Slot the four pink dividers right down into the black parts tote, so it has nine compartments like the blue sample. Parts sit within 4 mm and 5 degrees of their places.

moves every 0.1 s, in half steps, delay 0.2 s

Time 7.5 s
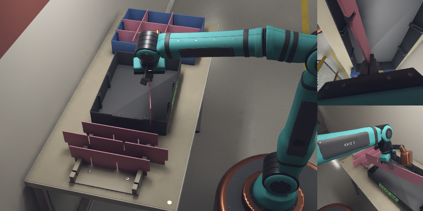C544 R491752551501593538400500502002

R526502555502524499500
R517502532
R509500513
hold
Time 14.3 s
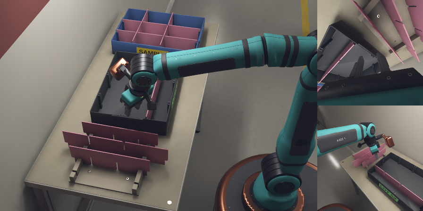C544 R472758505476596518438499422038

R466500412503452508500
R470500417503456508500
R474500426503460508500
R478500443503468508500
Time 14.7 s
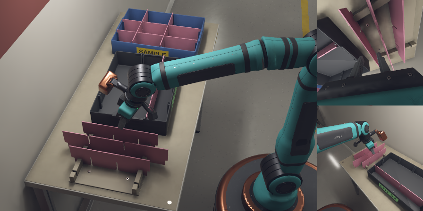C544 R466758490469594512462499408038

R485500460502478506500
R491500477501486504500
hold
R501498497
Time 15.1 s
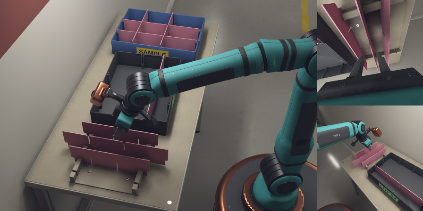C544 R463758482464593509476500403038

hold
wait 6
R502496503
hold
hold
